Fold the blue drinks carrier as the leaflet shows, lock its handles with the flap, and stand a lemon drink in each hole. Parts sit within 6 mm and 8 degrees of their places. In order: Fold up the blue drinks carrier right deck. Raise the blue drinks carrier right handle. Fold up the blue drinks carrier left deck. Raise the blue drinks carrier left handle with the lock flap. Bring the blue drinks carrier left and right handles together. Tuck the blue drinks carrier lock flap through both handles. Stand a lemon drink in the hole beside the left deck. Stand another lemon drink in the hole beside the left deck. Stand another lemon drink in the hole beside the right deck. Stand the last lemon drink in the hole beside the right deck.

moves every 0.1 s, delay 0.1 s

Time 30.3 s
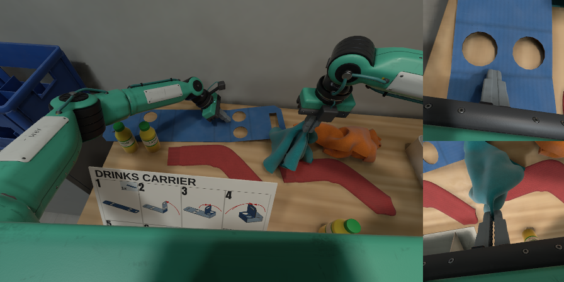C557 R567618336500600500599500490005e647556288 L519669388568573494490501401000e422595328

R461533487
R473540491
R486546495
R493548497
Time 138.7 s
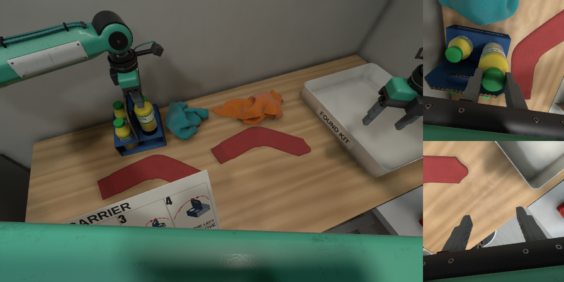C557 R611609334500600501598500481070e661546253 L444619365500600500528500404033e369563309

L497515498
L499517499
L500521499
L500527499
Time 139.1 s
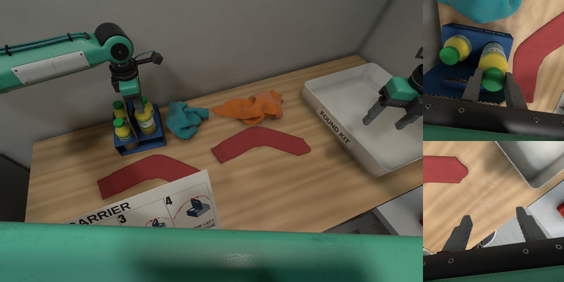C557 R611609334500600501598500481070e661546254 L443626365500600500529500404033e369564309

L500529498
L500525498
L500516499
L500507499
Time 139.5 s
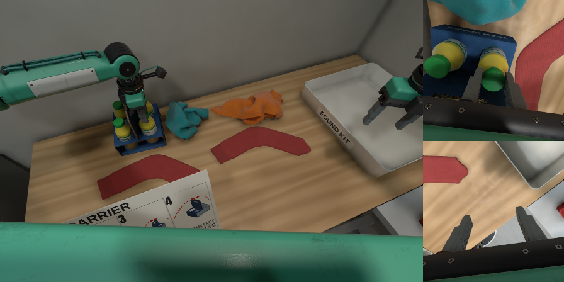C557 R611609334500600501598500481070e661546253 L443638365500600500529500404033e370570309

hold
hold
hold
L499502499500500500525
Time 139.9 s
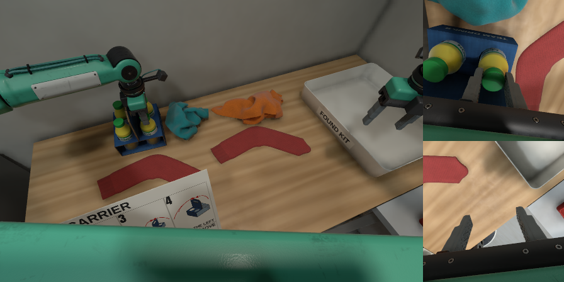C557 R611609334500600501598500481070e661546254 L443640365500600500529500404033e370571309

hold
hold
hold
hold
hold
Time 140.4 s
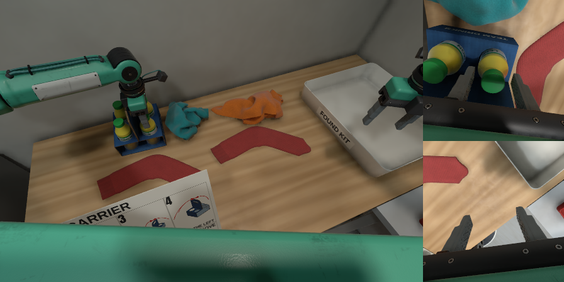C557 R611609334500600501598500481070e661546254 L443640365500600500529500404058e370571309

L500496499
L500480499
L499462499
L499451498e498479501
L501452494e498478501
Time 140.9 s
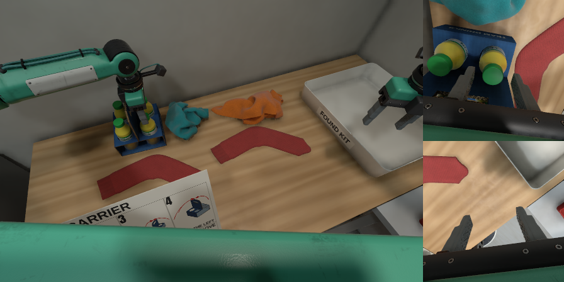C557 R611609334500600500598500481070e661546253 L443632365500600500529500404058e369568309

L505456483e496482498
L509461470500500500500e495486496
L512469458e493487494
L512477454
